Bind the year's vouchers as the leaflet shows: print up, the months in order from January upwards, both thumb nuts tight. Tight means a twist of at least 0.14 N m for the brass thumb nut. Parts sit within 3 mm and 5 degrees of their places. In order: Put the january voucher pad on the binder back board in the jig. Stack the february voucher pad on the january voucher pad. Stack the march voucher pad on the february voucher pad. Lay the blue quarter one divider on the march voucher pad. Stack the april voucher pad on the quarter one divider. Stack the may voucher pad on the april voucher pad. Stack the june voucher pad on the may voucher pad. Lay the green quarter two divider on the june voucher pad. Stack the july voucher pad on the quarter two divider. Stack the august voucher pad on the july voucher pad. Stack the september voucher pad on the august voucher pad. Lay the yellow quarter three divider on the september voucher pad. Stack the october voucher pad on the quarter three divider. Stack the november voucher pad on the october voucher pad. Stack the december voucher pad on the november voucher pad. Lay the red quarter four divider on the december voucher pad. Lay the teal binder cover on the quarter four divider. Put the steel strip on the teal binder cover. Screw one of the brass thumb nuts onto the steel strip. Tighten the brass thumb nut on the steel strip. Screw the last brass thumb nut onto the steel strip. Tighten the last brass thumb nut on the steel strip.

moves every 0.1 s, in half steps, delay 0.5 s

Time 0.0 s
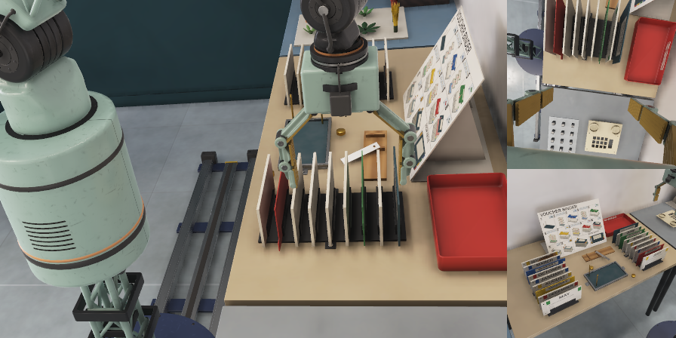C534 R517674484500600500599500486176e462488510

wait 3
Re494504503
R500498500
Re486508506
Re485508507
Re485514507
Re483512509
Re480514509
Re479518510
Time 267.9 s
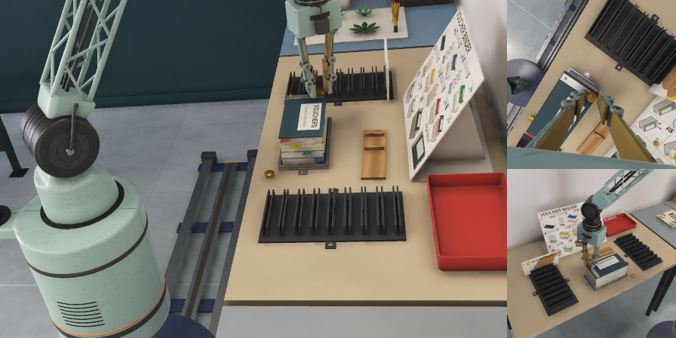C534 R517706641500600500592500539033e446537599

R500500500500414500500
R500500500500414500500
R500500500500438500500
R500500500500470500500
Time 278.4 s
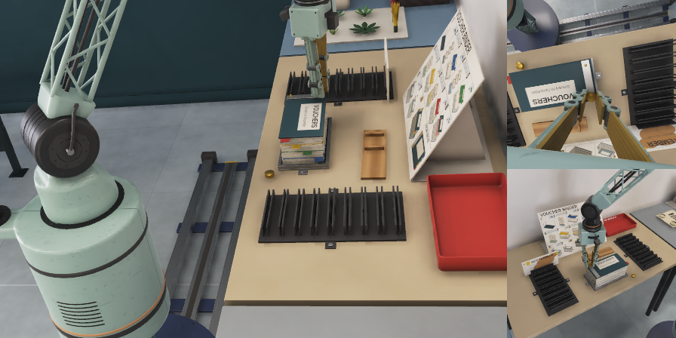C534 R517706641500600500550500586023e446537599

R500500500500584500500
R500500500500584500500
R500500500500586500500
R500500500500586500500
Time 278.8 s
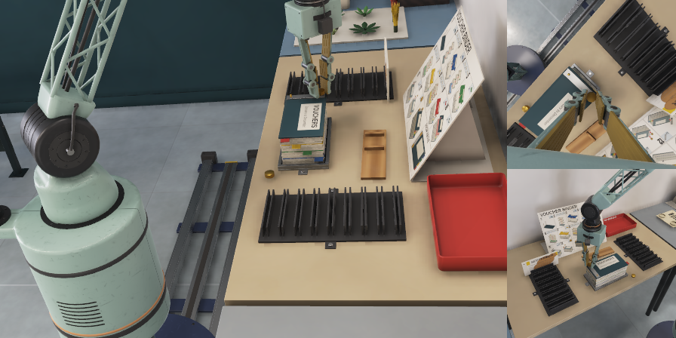C534 R517706641500600500591500542023e446537599

R500500500500584500500
R500500500500584500500
R500500500500586500500
R500500500500586500500
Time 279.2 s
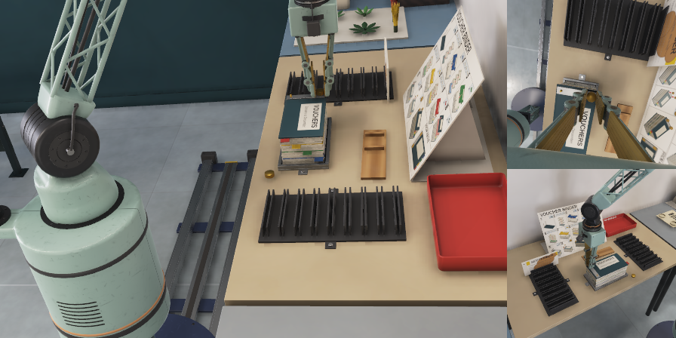C534 R517706641500600500598500482023e446537599

R500500500500584500500
R500500500500584500500
R500500500500584500500
R500500500500584500500
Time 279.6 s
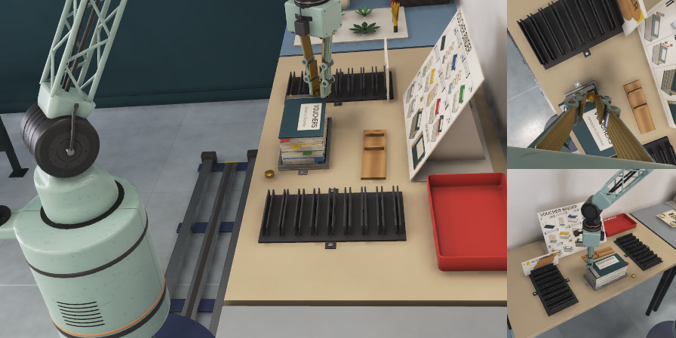C534 R517706641500600500570500429023e446537599

R500500500500586500500
R500500500500586500500
R500500500500584500500
R500500500500584500500
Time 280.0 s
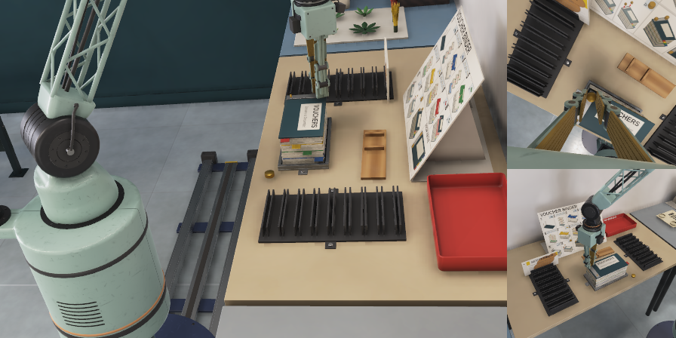C534 R517706641500600500516500401023e446537599

R500500500500586500500
R500500500500586500500
R500500500500584500500
R500500500500584500500
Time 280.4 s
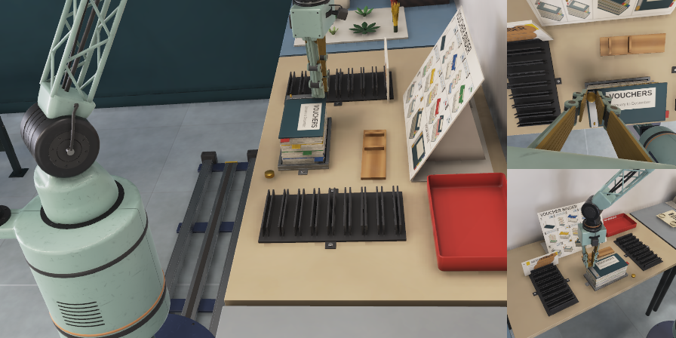C534 R517707641500600500456500410023e446537599

R500500500500584500500
R500500500500584500500
R500500500500584500500
R500500500500586500500
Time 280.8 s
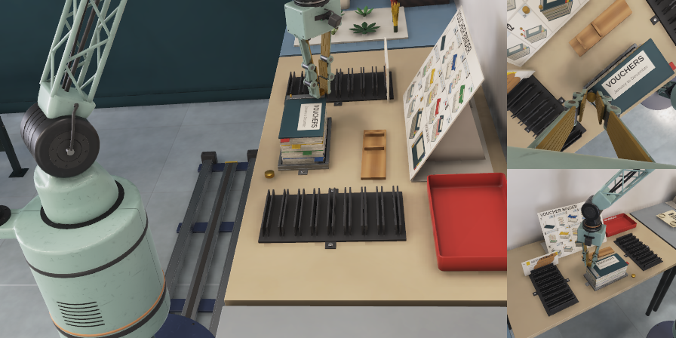C534 R517707641500600500413500451023e446537599

R500500500500586500500
R500500500500564500500
R500500500500530500500
hold
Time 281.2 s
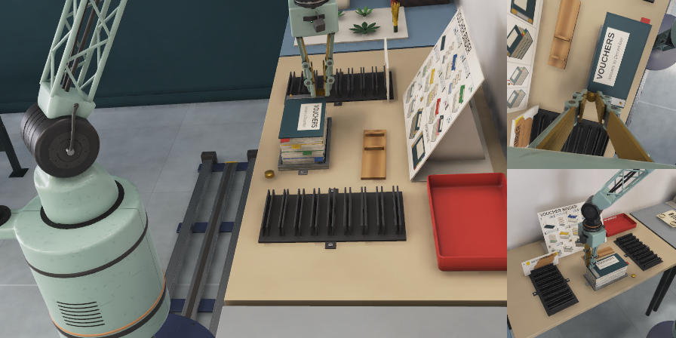C534 R517707641500600500400500510023e446537599

hold
R500500500500496500510
R500500500500488500500
R500500500500462500500
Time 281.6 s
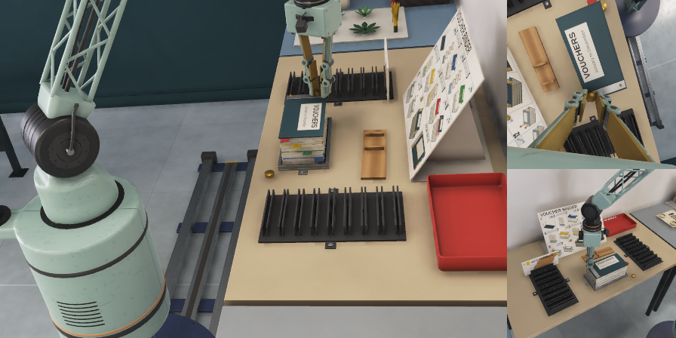C534 R517707641500600500421500562023e446537599

R500500500500434500500
R500500500500416500500
R500500500500414500500
R500500500500414500500
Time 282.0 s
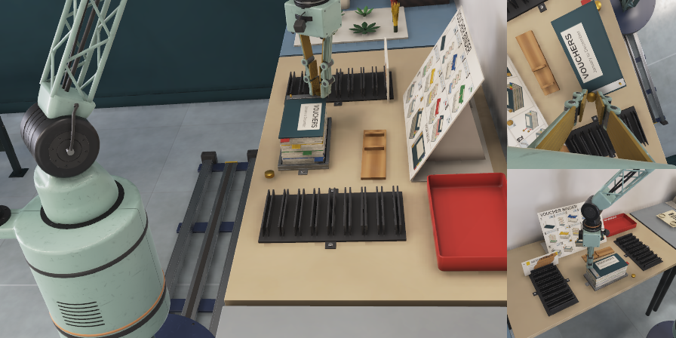C534 R517707641500600500423500564023e446537599

R500500500500416500500
R500500500500416500500
R500500500500416500500
R500500500500416500500
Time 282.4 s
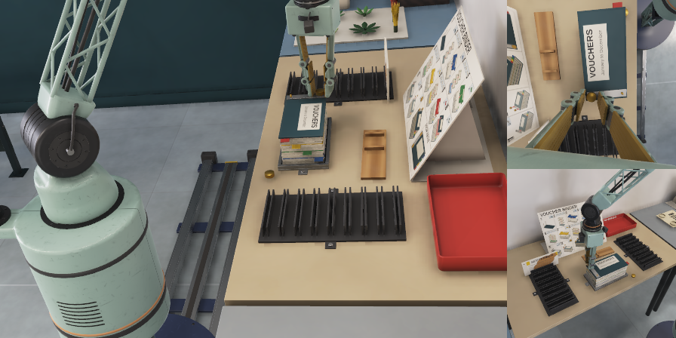C534 R517707641500600500404500528033e446537599

R500500500500414500500
R500500500500414500500
R500500500500416500500
R500500500500416500500
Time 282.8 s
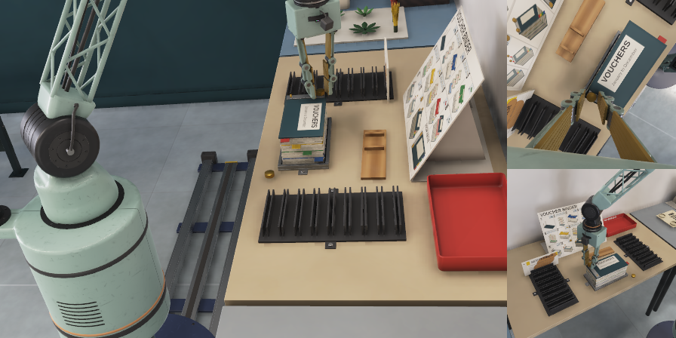C534 R517707641500600500405500468033e446537599

R500500500500416500500
R500500500500416500500
R500500500500416500500
R500500500500414500500
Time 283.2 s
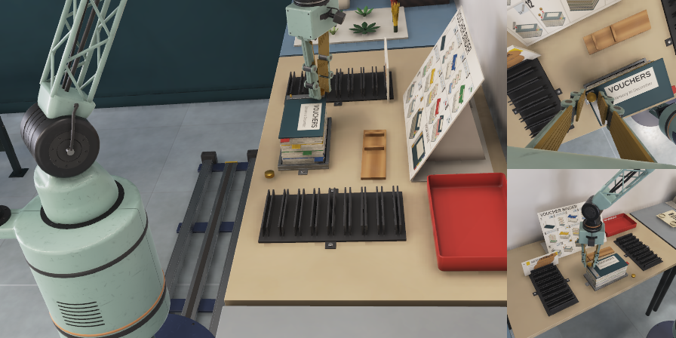C534 R516707641500600500442500419033e446537599

R501500499500414500500
R501500499499416499500
R500500500499416499500
R499500501500416500500
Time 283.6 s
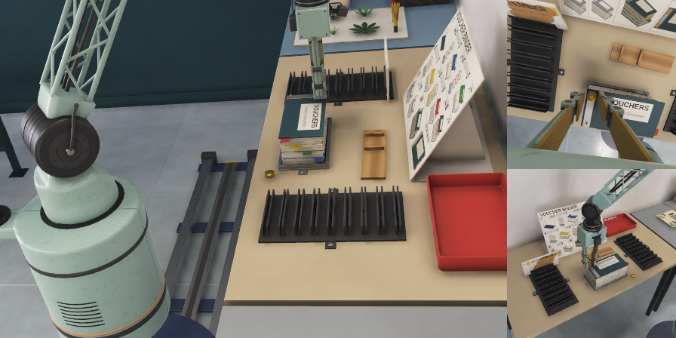C534 R516707641500600500498500400033e446537599

R500500500500416500500
R500500500500416500500
R500500500500414500500
R500500500500414500500
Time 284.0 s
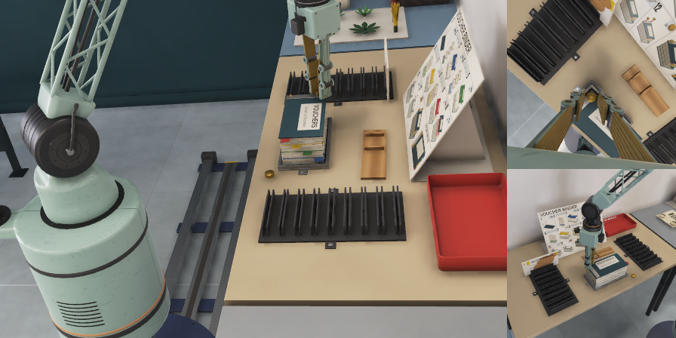C534 R517707641500600500556500417033e446537599

R500500500500416500500
R500500500500416500500
R500500500500416500500
R500500500500416500500
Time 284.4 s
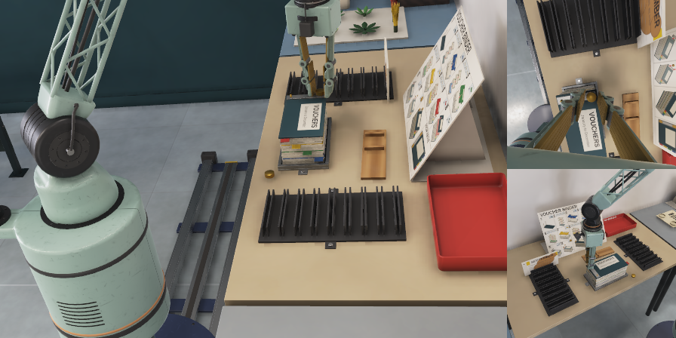C534 R516707641500600500593500464033e446537599

R500500500500416500500
R500500500500414500500
R500500500500414500500
R500500500500416500500
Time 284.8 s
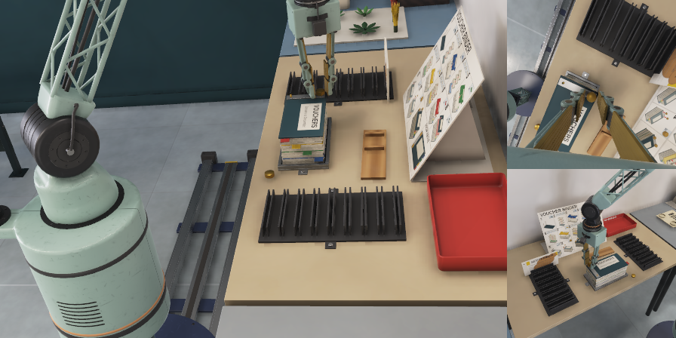C534 R517707641500600500597500525033e446537599

R500500500500416500500
R500500500500416500500
R500500500500416500500
R500500500500436500500
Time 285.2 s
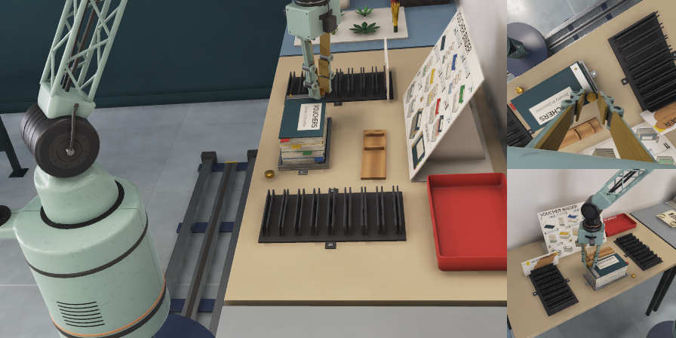C534 R517707641500600500565500576033e446537599

R500500500500470500500
hold
R500500500500500500500
hold
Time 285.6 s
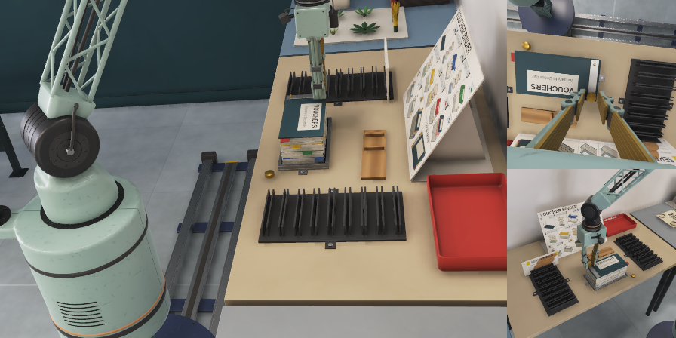C534 R517707641500600500510500600033e446537599

R500500500500500500467
R500500500500504500500
R500500500500506500500
R500500500500526500500
R500500500500556500500
R500500500500580500500
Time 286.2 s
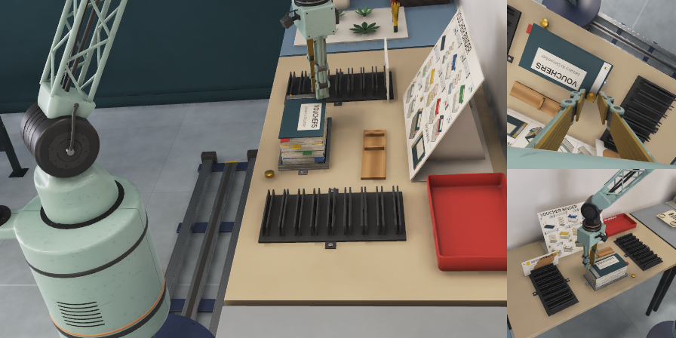C534 R517706641500600500481500598033e446537600

R500500500500586500500
R500500500500586500500
R500500500500584500500
R500500500500584500500
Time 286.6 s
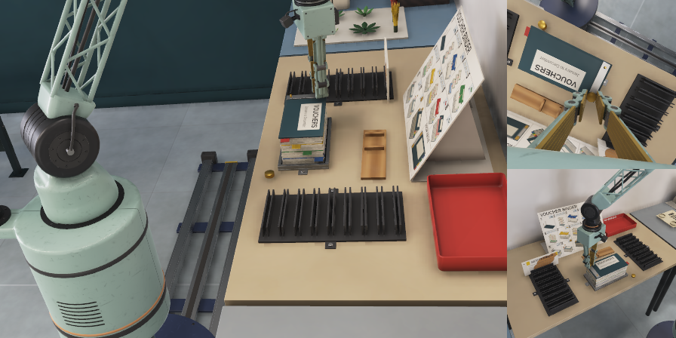C534 R517707641500600500488500599023e446537600

R500500500500584500500
R500500500500586500500
R500500500500586500500
R500500500500584500500
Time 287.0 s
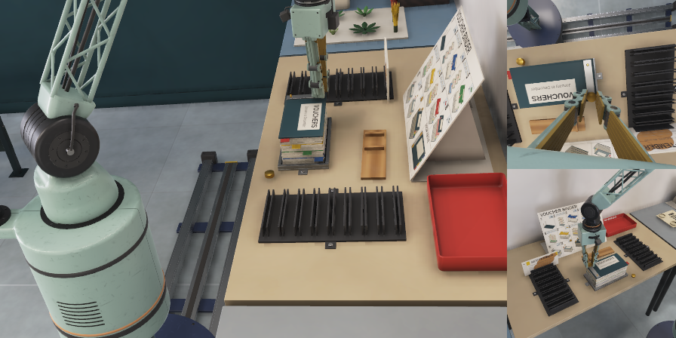C534 R517707641500600500545500589023e446537599

R500500500500584500500
R500500500500584500500
R500500500500584500500
R500500500500584500500
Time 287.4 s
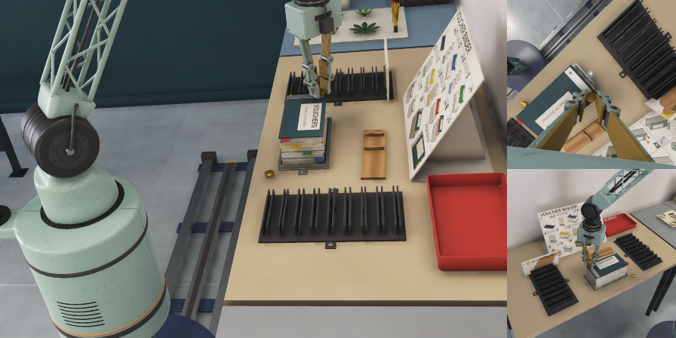C534 R517707641500600500588500547023e446537599

R500500500500586500500
R500500500500586500500
R500500500500586500500
R500500500500584500500
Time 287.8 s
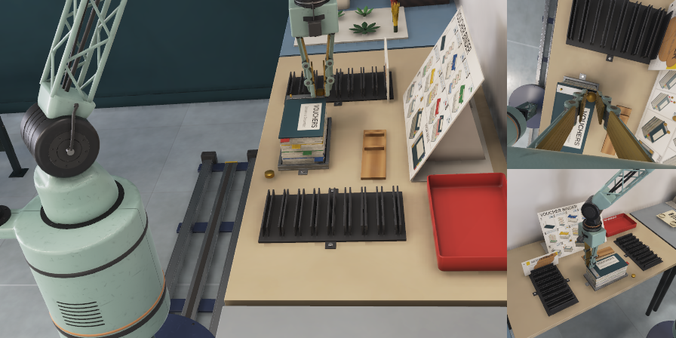C534 R517707641500600500599500488023e446537599

R500500500500584500500
R500500500500584500500
R500500500500584500500
R500500500500584500500
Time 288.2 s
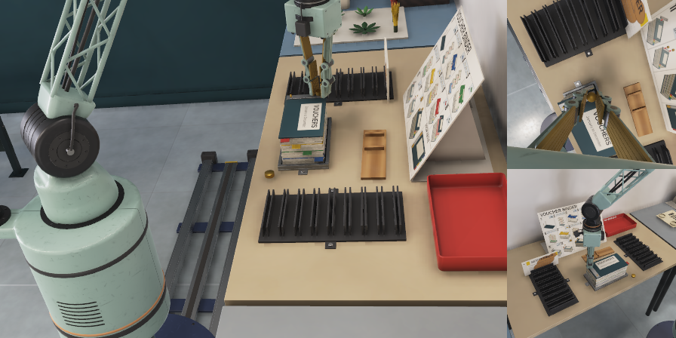C534 R517707641500600500574500433023e446537599

R500500500500586500500
R500500500500586500500
R500500500500584500500
R500500500500584500500
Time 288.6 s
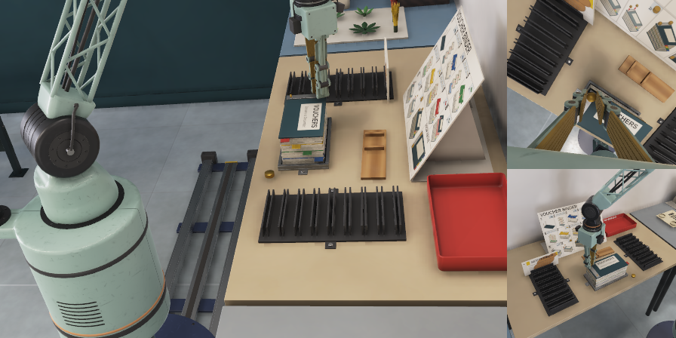C534 R517707641500600500522500403023e446537599

R500500500500586500500
R500500500500586500500
R500500500500584500500
R500500500500584500500
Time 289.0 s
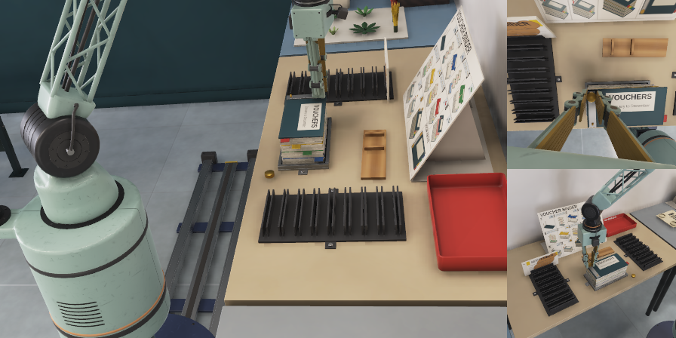C534 R517707641500600500462500408023e446537599

R500500500500584500500
R500500500500584500500
R500500500500586500500
R500500500500586500500
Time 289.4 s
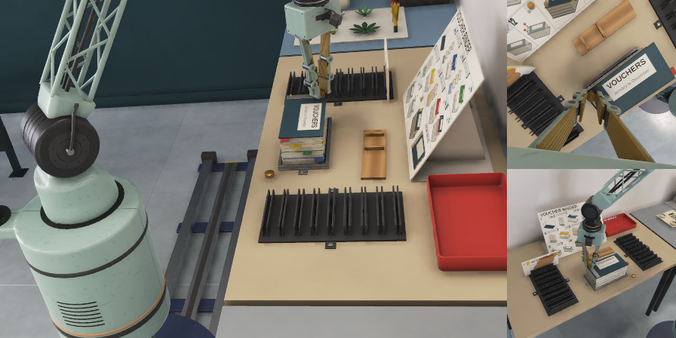C534 R517707641500600500416500446023e446537600

R500500500500584500500
R500500500500574500500
R500500500500544500500
hold
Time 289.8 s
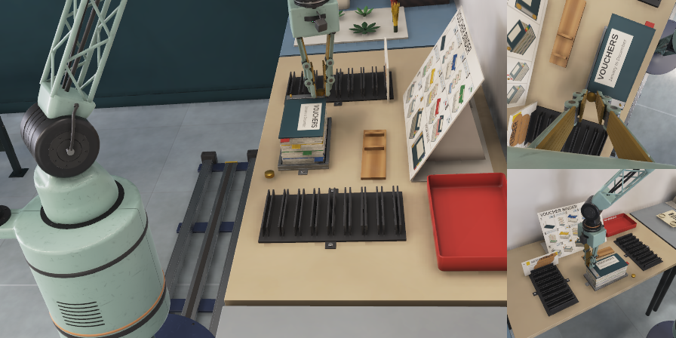C534 R517707641500600500400500504023e446537600

hold
R500500500500496500510
R500500500500488500500
R500500500500462500500
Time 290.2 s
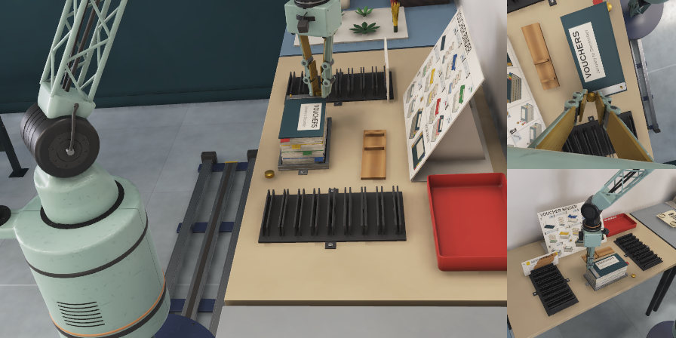C534 R517707641500600500419500559023e446537600

R500500500500434500500
R500500500500418500500
R500500500500416500500
R500500500500416500500
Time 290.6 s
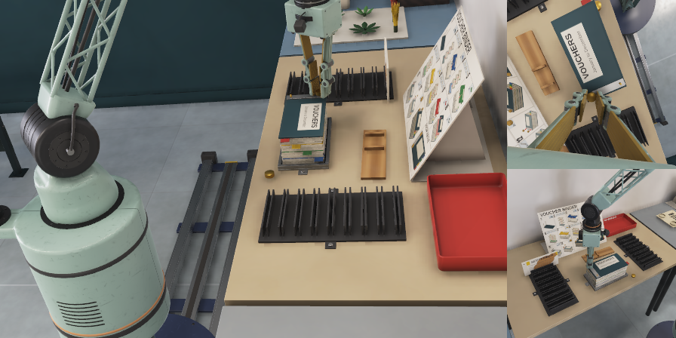C534 R517707641500600500423500563023e446537600

R500500500500416500500
R500500500500418500500
R500500500500418500500
R500500500500416500500
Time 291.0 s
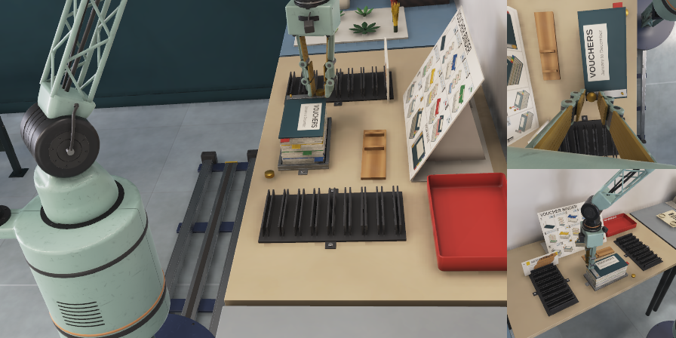C534 R517707641500600500404500528033e446537600

R500500500500416500500
R500500500500416500500
R500500500500416500500
R500500500500416500500
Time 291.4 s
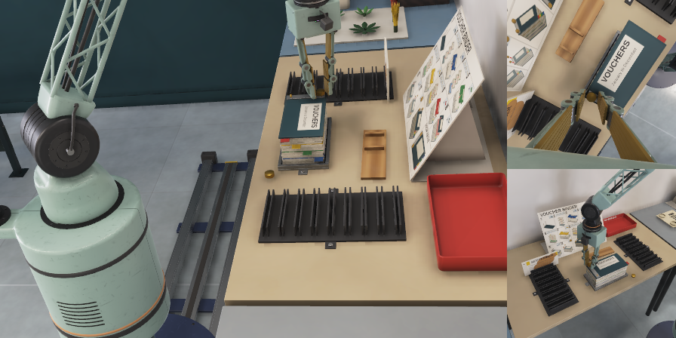C534 R517707641500600500405500469033e446537600

R500500500499418501500
R500500500499418501500
R501500501500416500500
R500500500500416500500
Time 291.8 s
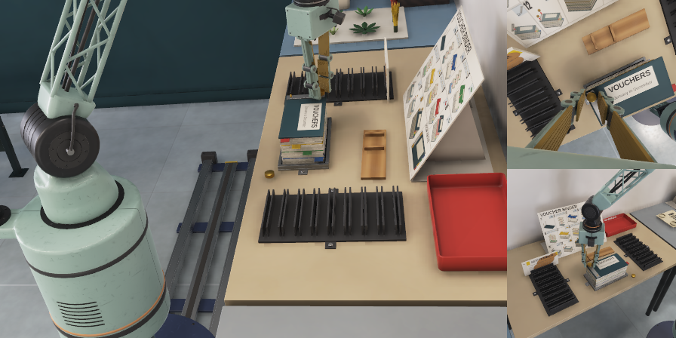C534 R517707641500600500440500420033e446537599

R500500500500416500500
R500500500500418500500
R500500500500416500500
R500500500500416500500
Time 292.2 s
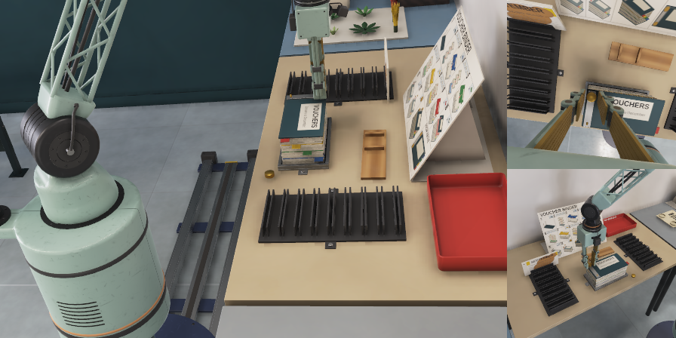C534 R517707641500600500495500400033e446537600

R500500500500416500500
R500500500500418500500
R500500500500418500500
R500500500500416500500
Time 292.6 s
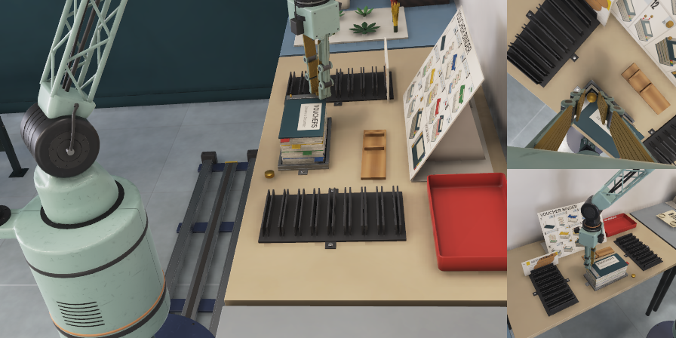C534 R517707641500600500553500415033e446537600

R500500500500416500500
R500500500500422500500
R500500500500450500500
hold
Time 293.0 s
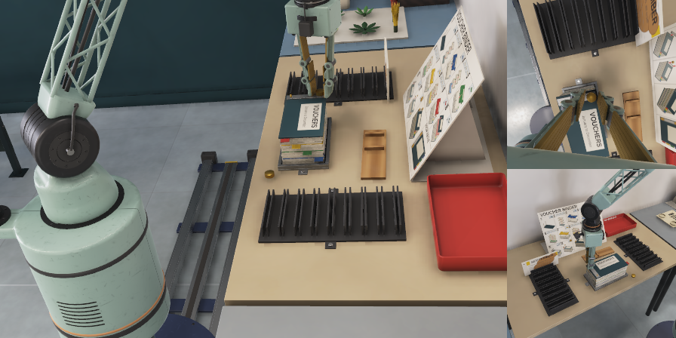C534 R517707641500600500592500460033e446537599

hold
hold
R500500500500504500467
R500500500500512500500
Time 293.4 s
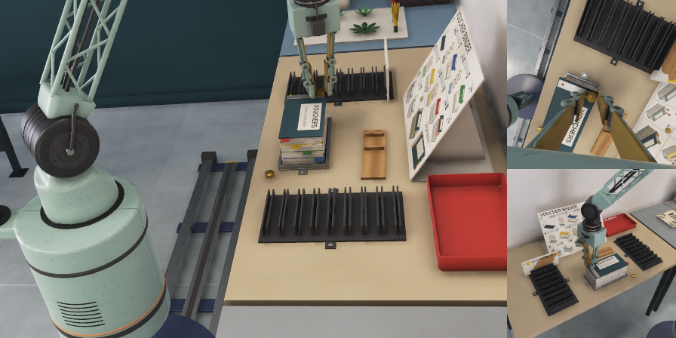C534 R517707641500600500598500518033e446537600

R500500500500538500500
R500500500500568500500
R500500500500582500500
R500500500500584500500
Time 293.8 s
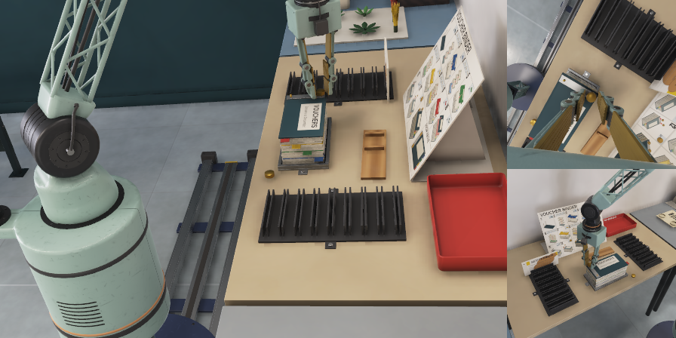C534 R517707641500600500596500526033e446537600

R500500500500584500500
R500500500500584500500
R500500500500586500500
R500500500500584500500
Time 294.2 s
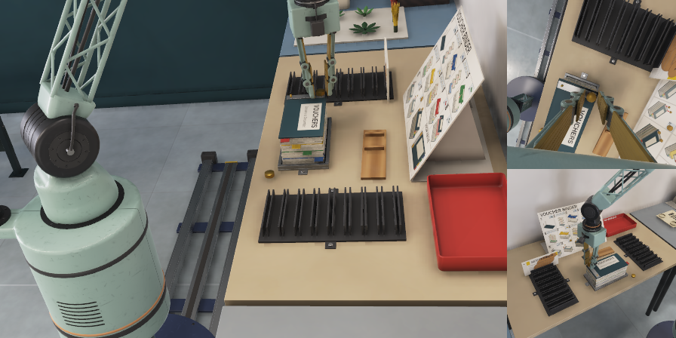C534 R517707641500600500600500500033e446537599

R500500500500584500500
R500500500500584500500
R500500500500586500500
R500500500500586500500
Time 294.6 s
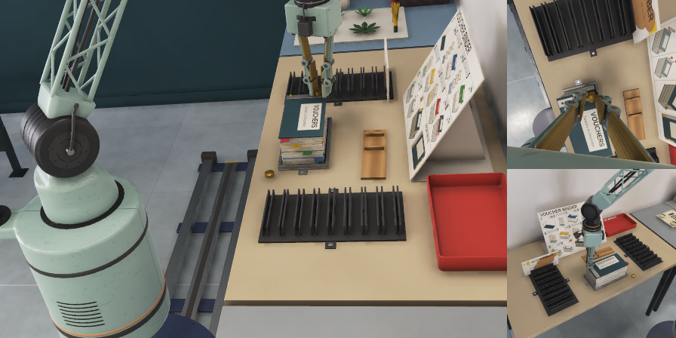C534 R517707641500600500582500443024e446537599

R500500500500584500500
R500500500500584500500
R500500500500584500500
R500500500500584500500
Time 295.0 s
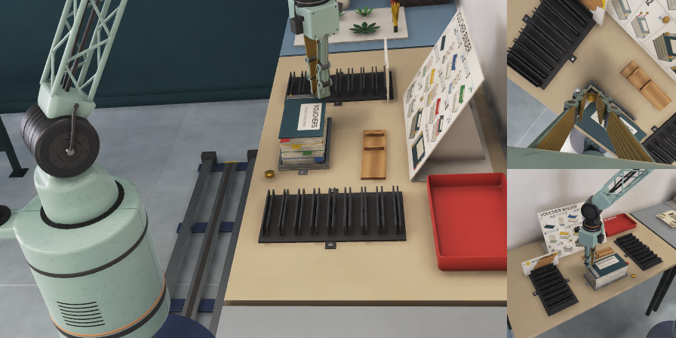C534 R517707641500600500535500406024e446537599

R500500500500586500500
R500500500500586500500
R500500500500584500500
R500500500500584500500
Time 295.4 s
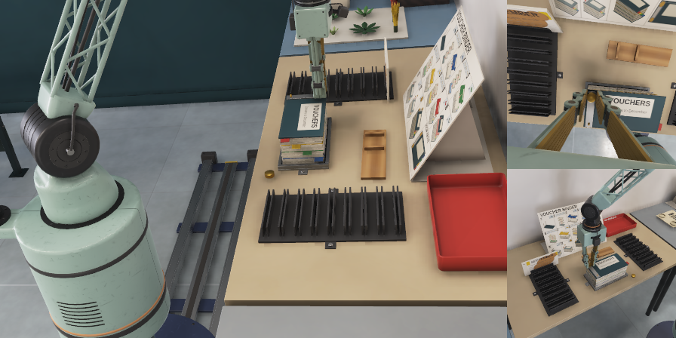C534 R517707641500600500474500403024e446537599

R500500500500584500500
R500500500500584500500
R500500500500586500500
R501500501500586500500
